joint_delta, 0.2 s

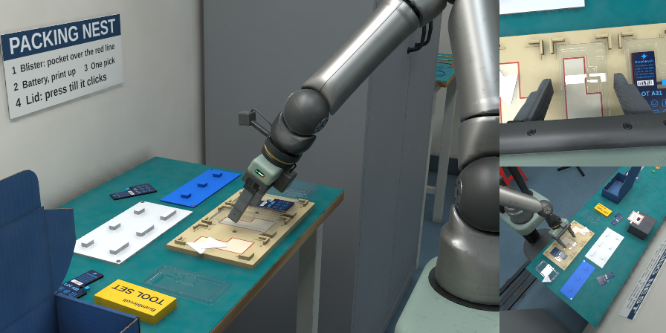R joints -109 -34 -93 140 -88 36 81, 461 18 41, 50 1 -87, 1 -100 0, 74. Torso joints 388. Camera -36 1035 527, 41 -85 -34, -90 -44 1

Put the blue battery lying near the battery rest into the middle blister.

R501458508423597521306485
